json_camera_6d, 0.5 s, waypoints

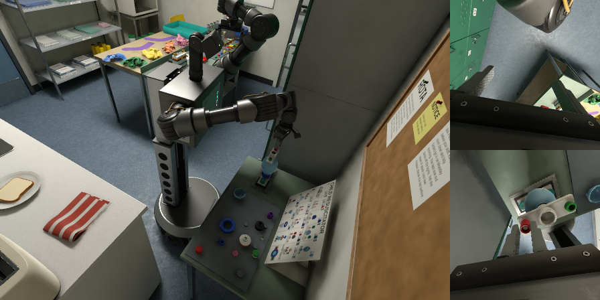R 293 -25 1240, -9 71 69, -64 49 -59, 21. L 27 -608 1271, -9 60 80, -96 -26 8, 110. Base. Camera 1807, 9 -71 -69
{"right": {"position": [0.293, -0.025, 1.240], "rotation": [0.760, 0.502, -0.413, -0.643, 0.488, -0.590], "gripper": 0.021}, "left": {"position": [0.027, -0.608, 1.271], "rotation": [-0.259, 0.758, -0.598, -0.961, -0.262, 0.084], "gripper": 0.110}, "base": [0.000, 0.000, 0.000]}

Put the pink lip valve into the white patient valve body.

{"right": {"position": [0.268, 0.004, 1.190], "rotation": [0.751, 0.508, -0.422, -0.654, 0.481, -0.583], "gripper": 0.021}, "left": {"position": [0.027, -0.608, 1.272], "rotation": [-0.267, 0.756, -0.597, -0.959, -0.268, 0.090], "gripper": 0.110}, "base": [0.000, 0.000, 0.001]}
